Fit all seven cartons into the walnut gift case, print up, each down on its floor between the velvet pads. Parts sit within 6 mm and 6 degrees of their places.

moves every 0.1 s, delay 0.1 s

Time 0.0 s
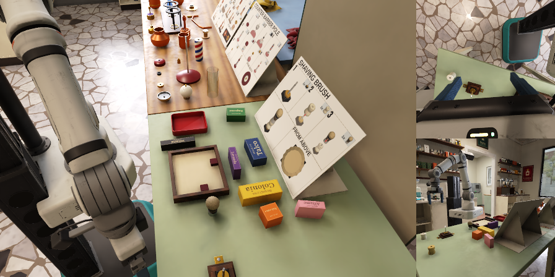C545 R457647314500600500444500583110e417541382

hold
B496500500
B486500500
B476500500
B471500500
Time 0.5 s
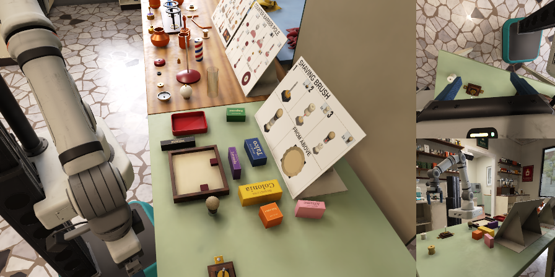C545 R454647312500600500444500583110e415541381

B474500500
B484500500
hold
hold
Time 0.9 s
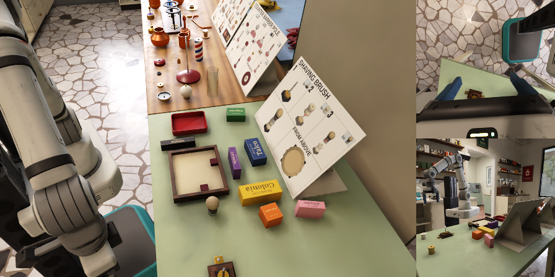C545 R447647307500600500444500583110e407541376

hold
hold
hold
R501500502500500500460
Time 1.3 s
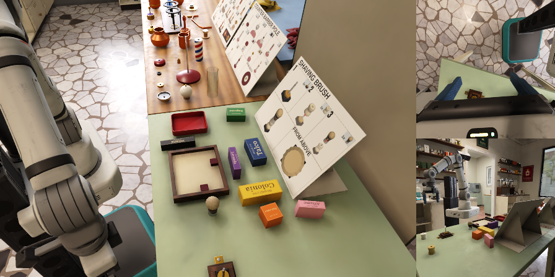C545 R447647307500600500444500583110e406541375

R506501508500499500460
R513503517500498500460
R523506530500495500468
R530508540500491500500
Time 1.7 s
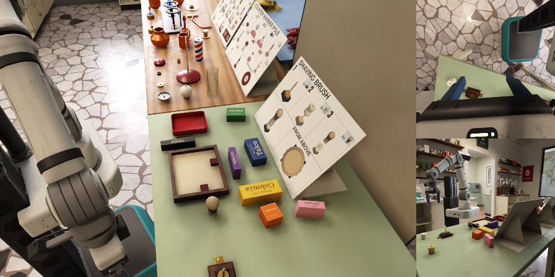C545 R452648314500600500441500581082e407540378

R534508546500488500500
R536509548500486500500
R536510549501485499500
R536510549501485499500
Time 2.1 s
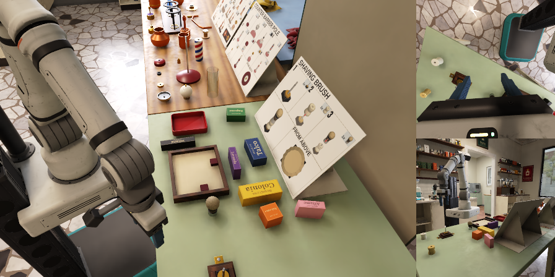C545 R465652331499600499429500570068e410540382

R536509549500485500500
R537509550500485500500
R538510550501485499500
R537510549501485499500
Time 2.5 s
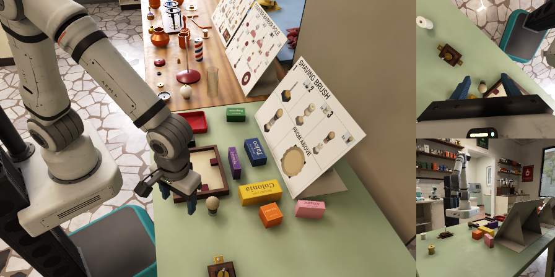C545 R480656351499600499415500553068e415540387

R537509549501486500500
R537509549501486500500
R537510549501485499500
R537510549501485499500
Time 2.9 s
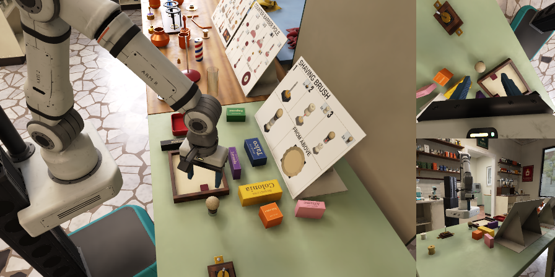C545 R496660371499600500406499535068e425543391

R537509549500485499500
R537509549500485499500
R537509550501485500500
R537510550501486500500
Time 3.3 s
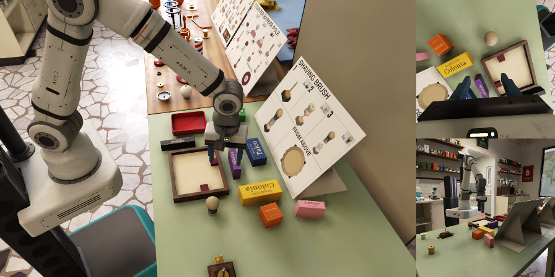C545 R511664392500600499401500514068e437547397

R538510549501486500500
R537510549501485499500
R537512548501485499500
R535517547500486499500
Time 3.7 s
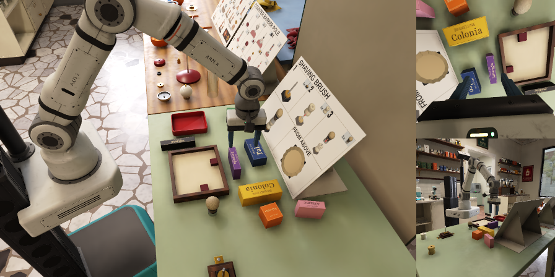C545 R529669415500600500401500490068e452558407

R530527540500489500500
R523535531501493500500
R514534517501496499500
R506527507
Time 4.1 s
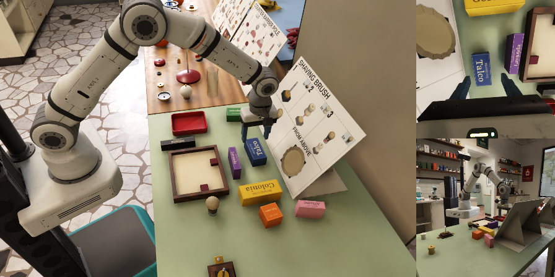C545 R538680427499600500402499479068e462567414

R502514502
R500505500
hold
R500500499
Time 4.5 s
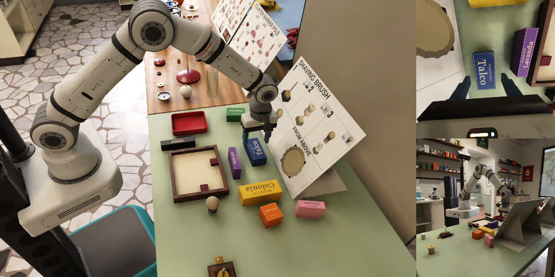C545 R539685428500600500402500478068e466571415

R501501499
R501506498
R502511497
R502515498499501500500
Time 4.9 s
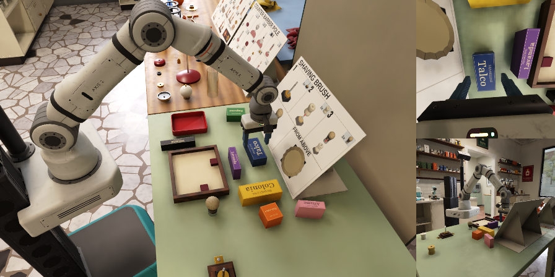C545 R539687428500600500402500478068e466571415

R501516499
R499516500
R499514500
R500508500
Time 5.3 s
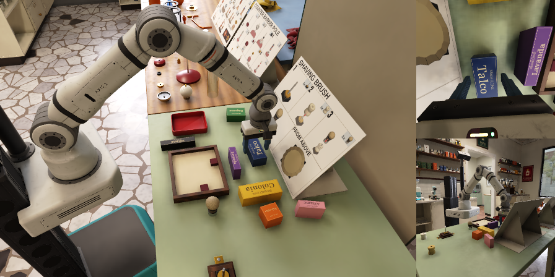C545 R540693427500600499402500479068e469575415

R500503500
hold
hold
R500499500500500500460
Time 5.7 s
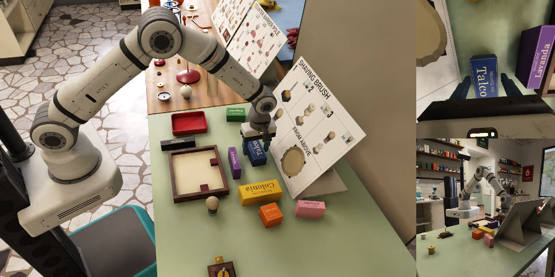C545 R540695427500600499402500479068e470576416

R500499500500500500460
R500500500500500500460
R500500500500500500460
R500500500500500500490
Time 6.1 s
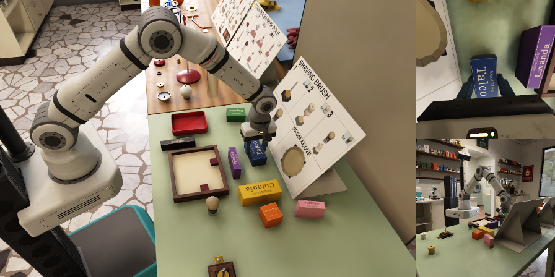C545 R540695427500600499402500479049e470576416

R500500500500500500490
R500498500500500500490
R500489500
R500477500
R497461498
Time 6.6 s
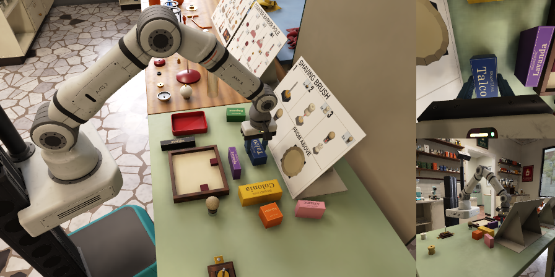C545 R540692428500600499402500479048e469575416

R493450495499501500500
R480452484498501500500
R466464474498501500500
R456480466499501500500
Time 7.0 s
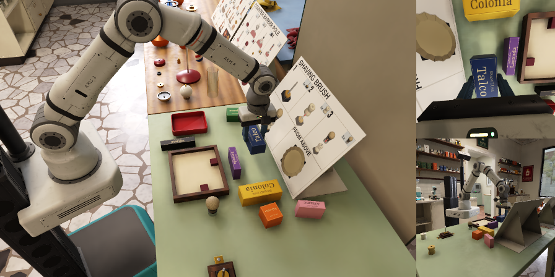C545 R534674423501600497402500480048e460564413

R451492463498501500500
R449500462498501500500
R451505463498501500500
R457518467498501500500
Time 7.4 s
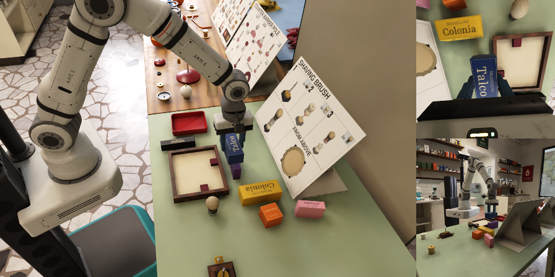C545 R514671408502600496402501481048e445552406

R466530474498501501500
R479533485499501501500
R491527494
R498515498
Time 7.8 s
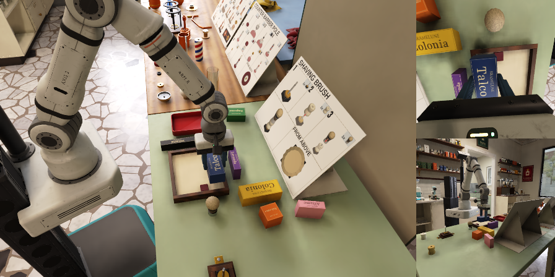C545 R501682399501600494402500483048e442550402

hold
R500499500
hold
hold
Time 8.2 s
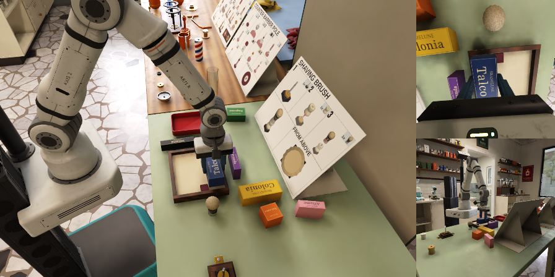C545 R501685399501600494402500483048e445552402

hold
R500502500
R500504500
R500505500
R500505501
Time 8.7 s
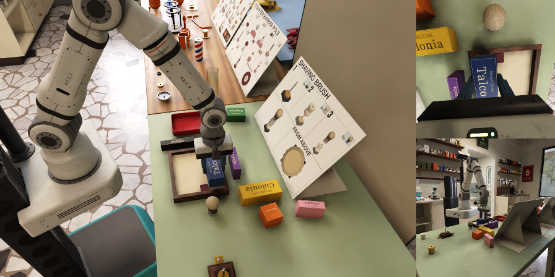C545 R501686399501600494402500483048e446553402

R501505502
R502504502
R501503501
R500502501
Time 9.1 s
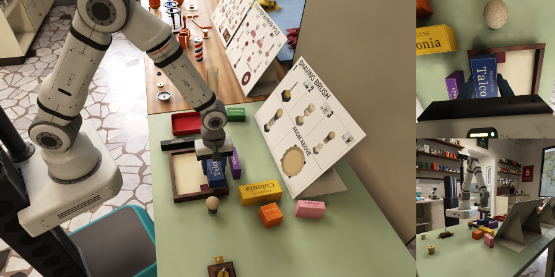C545 R502688399501600494402500482048e447554402

R500503500501500500500
R500505499503500500500
R500507498504500501500
R500506498504500501500
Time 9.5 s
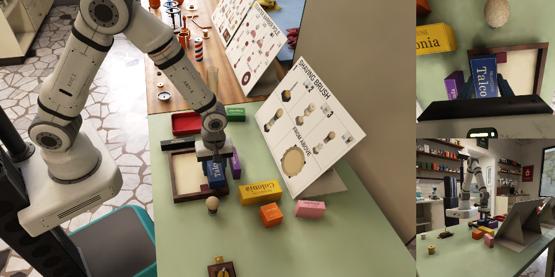C545 R502690399501600496402500482048e448554402

R500504499503500500500
hold
hold
hold
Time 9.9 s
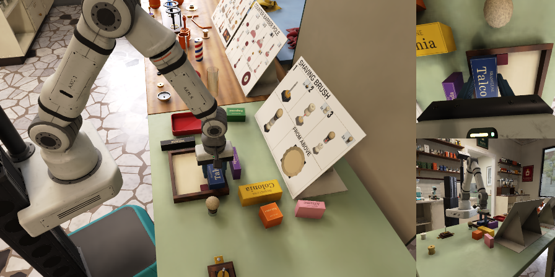C545 R502691399500600499402500482048e450555400

R500500500500500500519
hold
hold
hold
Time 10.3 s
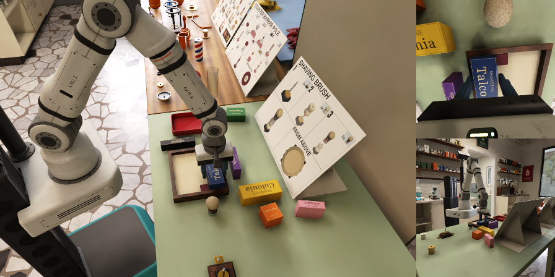C545 R502691399500600499402500482065e450555400

R500500500
hold
R500498500
R500490500
R501480499500502500500
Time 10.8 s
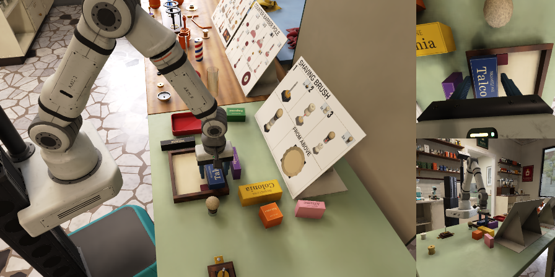C545 R502691399500600499402500482067e449555400

R507471494501511501500
R515468487501521501500
R524476479500528500500
R530486473500530500500
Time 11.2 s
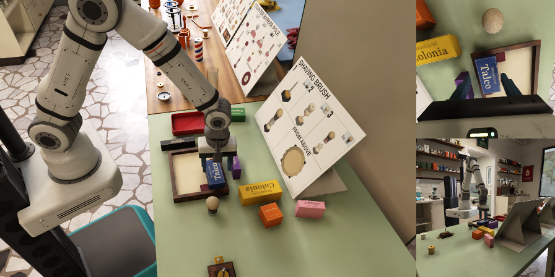C545 R506679395500600500400500503067e444552398

R534494471500531500500
R535498470500532500500
R534499470500532500500
R534500470500532500500
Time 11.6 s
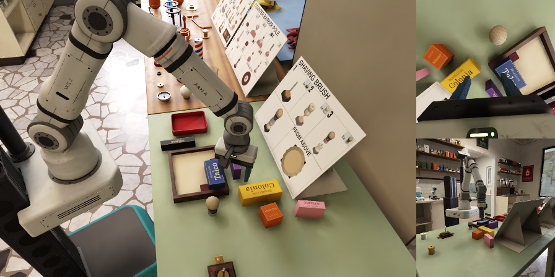C545 R518677385500600500409500542067e450556394

R534501470500532500500
R534502471499532500500
R534505471499531500500
R532508473500530499500
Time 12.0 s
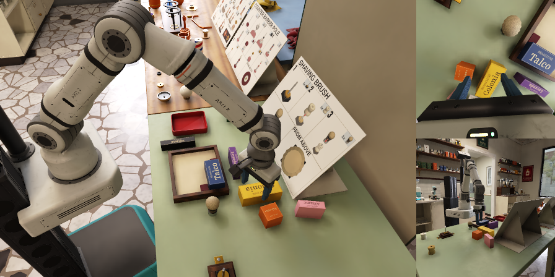C545 R532677372499600500438499579067e459564387

R523513479500522499500
R514515487500513499500
R506511495500506500500
hold
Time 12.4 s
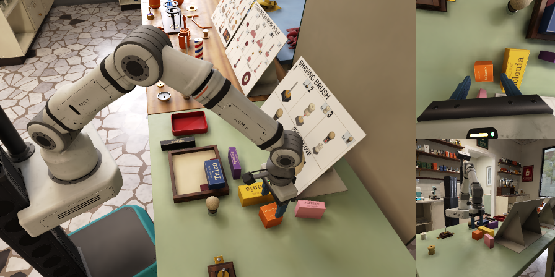C545 R543682363500600500467500594067e467573382

hold
hold
R500500500
hold
R500503500
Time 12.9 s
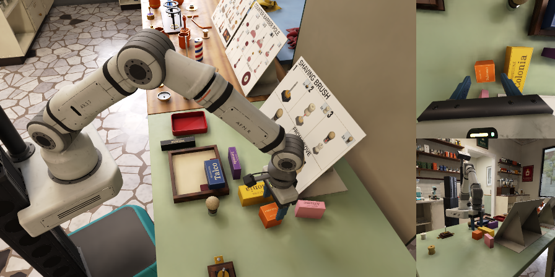C545 R543683363500600500468500595067e467574382

R500510499
R500516499
R500517499499500500500
R500516500
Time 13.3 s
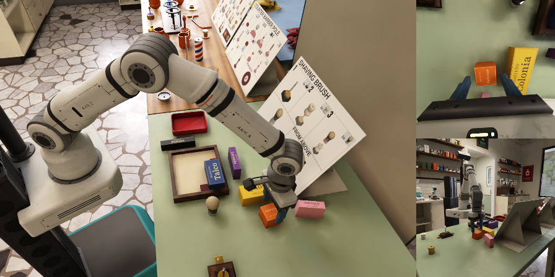C545 R543688362500600500468500595067e469576382

R500516501
R500512500
R500506500
hold
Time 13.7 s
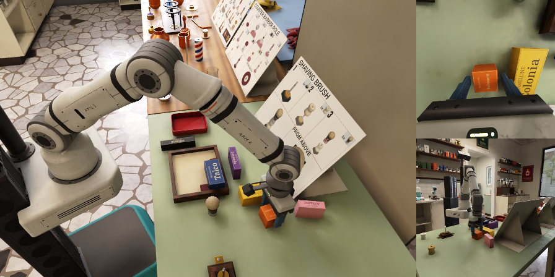C545 R543693362500600500468500595067e471579381

hold
R500500500500500500460
R500499500500500500460
R500499500500500500460
R500500500500500500460
R500500500500500500460
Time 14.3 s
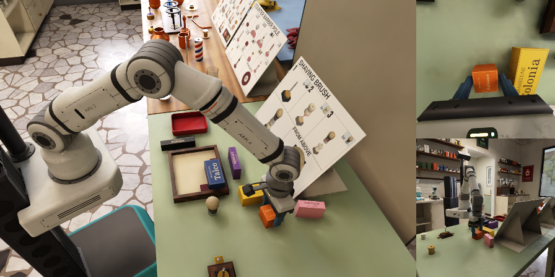C545 R543693362500600499468500595051e471579381

R500500500500500500490
R500498500500500500490
R500490500500500500490
R499478500500500500490
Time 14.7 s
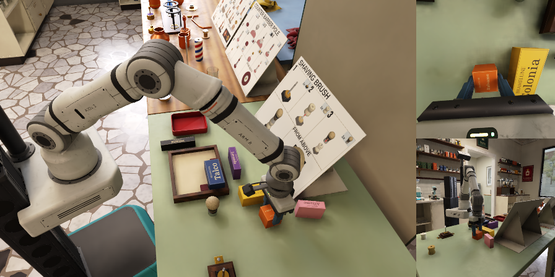C545 R543693362500600499468500595048e471579381

R497462501500501500500
R492451505500502500500
R478454514500503500500
R463465523500503500500
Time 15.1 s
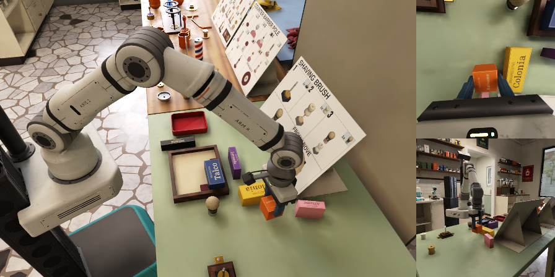C545 R542679363500600499470501595048e465571383

R453481530501503500500
R449492533501503501500
R448499534500503501500
R447500534500503500500
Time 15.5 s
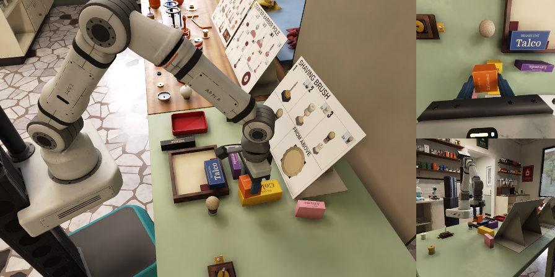C545 R524670375500600500474500597048e450556390

R447500534500503500500
R447499533501503501500
R448502533501503501500
R449506532501503500500
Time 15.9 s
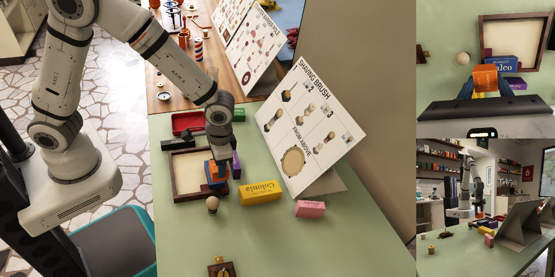C545 R502670389501600499478501598048e435547397

R456518528500502500500
R465530523500502500500
R480533514
R491527505
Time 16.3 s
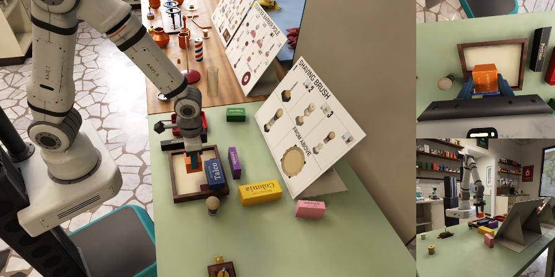C545 R484677401501600499482501598048e428543401

R498515501
hold
hold
hold
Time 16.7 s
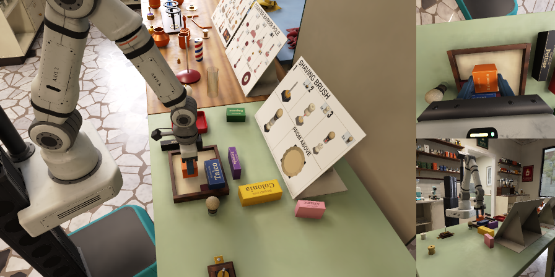C545 R481684403501600500482500598048e434546402

R500504499
R500510499
R500514499
R500514499
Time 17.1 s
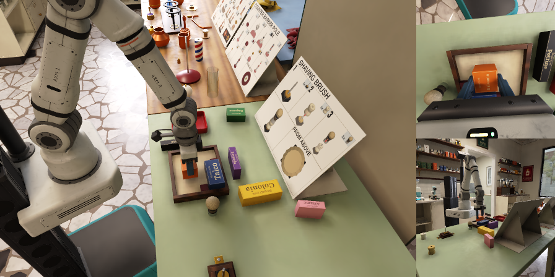C545 R481686402501600500482500598048e435547402

R500509500
hold
R500501500500500500500
hold
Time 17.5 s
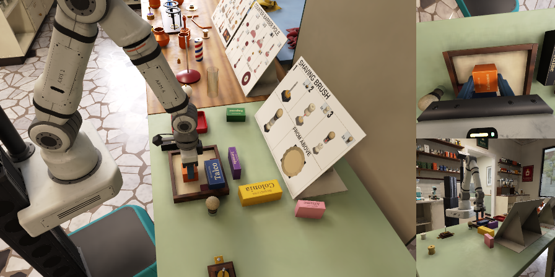C545 R481690402501600500482500598048e439548402

hold
R500500500
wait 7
R500500500500500500520
hold
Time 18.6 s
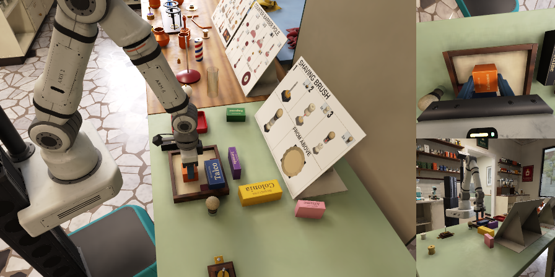C545 R481690402500600500482500598048e439548402

hold
hold
hold
R500494500
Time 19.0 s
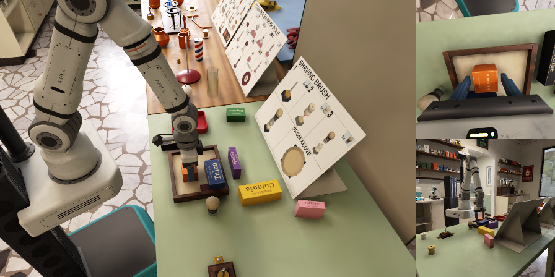C545 R481690402500600500482500598068e439548402

R500485500
R508475497
R522469492500499500500
R539474487
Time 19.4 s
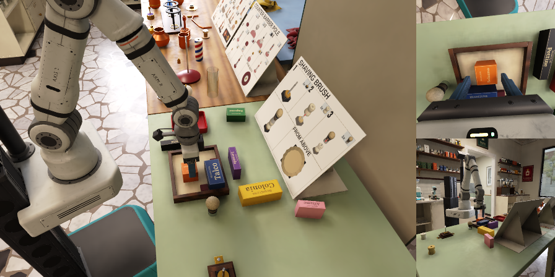C545 R484682401500600500482500598068e434546402

R550485483
R556495482
R558499481500499500500
R557501481
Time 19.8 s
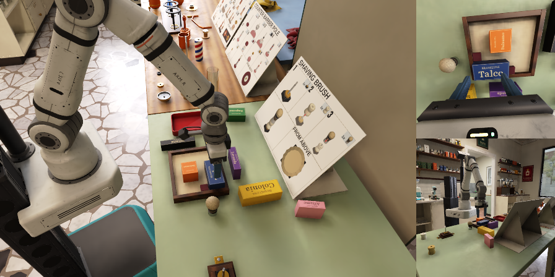C545 R505677394500600500481500598068e440549399

R557501481500499500500
R555503482
R552507482
R541513486500499499500
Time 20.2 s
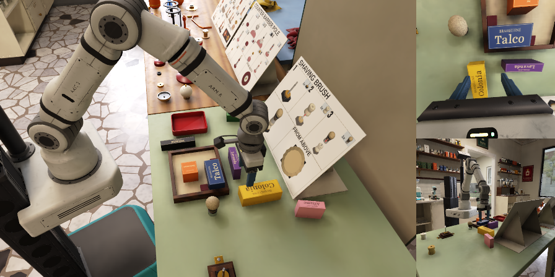C545 R528677386499600500480500598068e455559395

R526517492
R511514497
R503507499
hold
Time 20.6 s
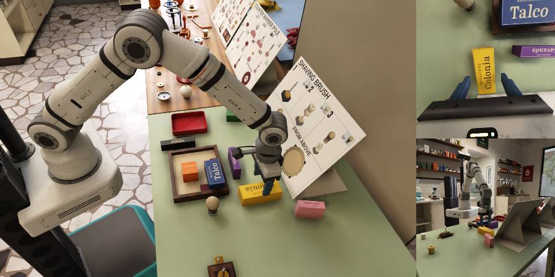C545 R538683383500600500479500598068e464568392

hold
R500507499
R500514499
R500518499
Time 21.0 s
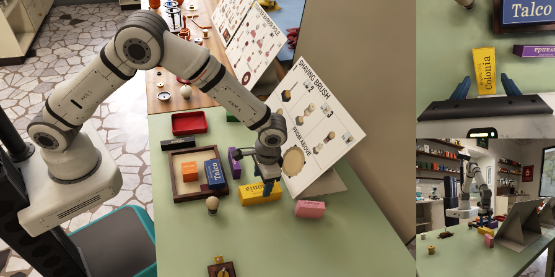C545 R538685383500600500479500598068e465569392

R500517500499500501500
R500516500
R500515500500500500500
R500508500
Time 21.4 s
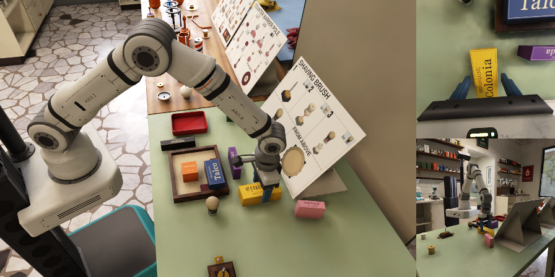C545 R538692383499600499479500598068e468573392

hold
R500500500
hold
R499500500500500500460
R499500500500500500460
R500500500500500500460
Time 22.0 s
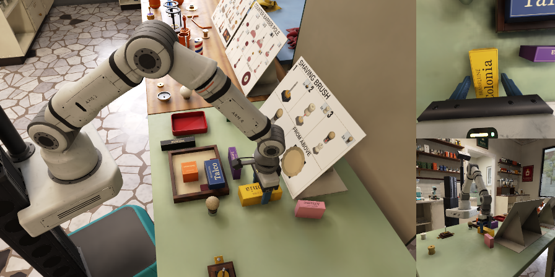C545 R538694383499600500479500598068e469574392

R500500500500500500460
R500499500500500500460
R500499500500500500490
R500498500500500500490
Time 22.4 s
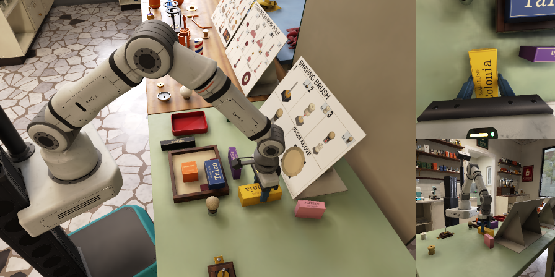C545 R538694383499600500479500598049e469574392

R500490500500500500490
R500479500
R499465501
R496454503500501499500
